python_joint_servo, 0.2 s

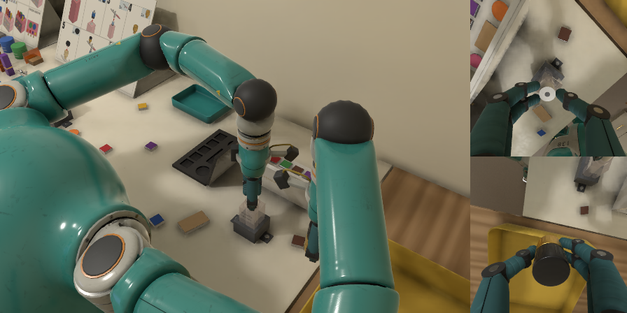R joints -43 102 103 121 -62 106 -162, 331 -375 176, -1 0 -100, 91 42 0, 31, tips 0 -24 145, 12 24 146, -12 24 146. L joints 139 14 -74 81 -74 92 -38, 371 -184 107, -1 0 -100, -71 -70 1, 24, tips 0 20 146, 12 -21 147, -12 -21 147. Torso joints 329. Base. Camera -45 -587 731, 51 55 -66, 73 -68 -1
right.servo_j([-0.751, 1.787, 1.793, 2.116, -1.088, 1.856, -2.821])
right.gripper.move(0.031)
right.move_thumb(0.000, -0.024, 0.145)
right.move_index(0.012, 0.024, 0.146)
right.move_middle(-0.012, 0.024, 0.146)
left.servo_j([2.427, 0.244, -1.295, 1.416, -1.294, 1.601, -0.655])
left.gripper.move(0.024)
left.move_thumb(0.000, 0.020, 0.146)
left.move_index(0.012, -0.021, 0.147)
left.move_middle(-0.012, -0.021, 0.147)
torso.move(0.329)
base.move(0.000, 0.000, 0.000)

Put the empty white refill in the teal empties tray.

right.gripper.move(0.016)
right.move_thumb(0.000, 0.005, 0.131)
right.move_index(0.012, -0.001, 0.136)
right.move_middle(-0.012, -0.001, 0.136)
left.gripper.move(0.014)
left.move_thumb(0.000, 0.014, 0.146)
left.move_index(0.012, -0.016, 0.147)
left.move_middle(-0.012, -0.016, 0.147)
